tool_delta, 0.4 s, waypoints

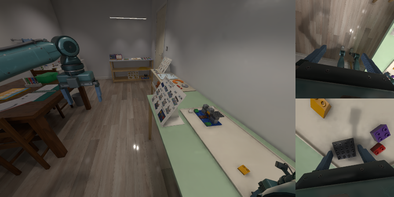R 469 546 123, 0 100 1, 95 0 -30, 78. L -274 226 371, 0 100 0, 98 0 19, 110. Base. Camera 571, 0 51 86, 100 0 0

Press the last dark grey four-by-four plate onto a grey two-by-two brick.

R500500506500500500500 L500500500 B500500500
